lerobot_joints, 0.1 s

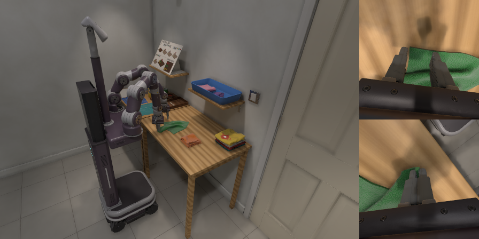R joints -32 24 35 109 14 9 -40, 335 -11 28, 4 7 -100, -85 53 0, 4. L joints -11 31 31 90 5 26 -101, 459 100 49, 3 -4 -100, 95 -31 5, 41. Torso joints 648. Base. Camera -291 -1288 951, 47 72 -50, 84 -54 2
{"right_j1.pos": -31.5, "right_j2.pos": 24.3, "right_j3.pos": 34.7, "right_j4.pos": 108.6, "right_j5.pos": 13.9, "right_j6.pos": 8.7, "right_j7.pos": -40.3, "right_grip.pos": 4, "left_j1.pos": -11.5, "left_j2.pos": 30.7, "left_j3.pos": 30.8, "left_j4.pos": 89.7, "left_j5.pos": 4.7, "left_j6.pos": 26.3, "left_j7.pos": -100.6, "left_grip.pos": 44, "t1.pos": 648.3, "forward.pos": 0.0, "left.pos": 0.0, "turn_left.pos": 0.0}

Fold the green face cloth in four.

{"right_j1.pos": -31.5, "right_j2.pos": 24.3, "right_j3.pos": 34.7, "right_j4.pos": 108.6, "right_j5.pos": 13.9, "right_j6.pos": 8.8, "right_j7.pos": -40.5, "right_grip.pos": 0, "left_j1.pos": -12.0, "left_j2.pos": 30.8, "left_j3.pos": 31.3, "left_j4.pos": 89.9, "left_j5.pos": 4.9, "left_j6.pos": 25.5, "left_j7.pos": -100.5, "left_grip.pos": 44, "t1.pos": 648.3, "forward.pos": 0.0, "left.pos": 0.1, "turn_left.pos": 0.0}
